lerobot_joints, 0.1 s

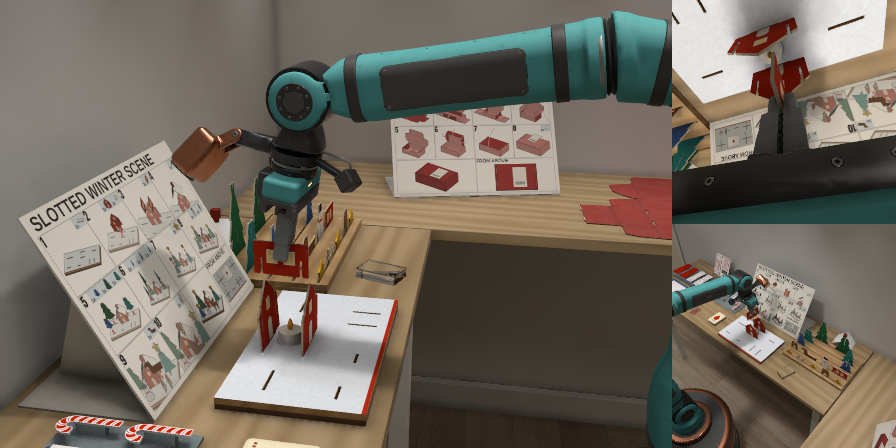R joints -10 -9 108 -1 71 1, 593 91 167, 17 2 -99, -16 99 -1, 2. Base. Camera 104 933 548, 41 -85 -33, -90 -43 0
{"j1.pos": -9.9, "j2.pos": -8.9, "j3.pos": 108.4, "j4.pos": -0.7, "j5.pos": 70.9, "j6.pos": 1.0, "grip.pos": 2, "forward.pos": 0.0, "left.pos": 0.0, "turn_left.pos": 0.0}

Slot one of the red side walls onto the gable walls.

{"j1.pos": -11.5, "j2.pos": -9.2, "j3.pos": 111.9, "j4.pos": 0.6, "j5.pos": 67.6, "j6.pos": -2.8, "grip.pos": 0, "forward.pos": -0.1, "left.pos": 0.2, "turn_left.pos": 0.0}
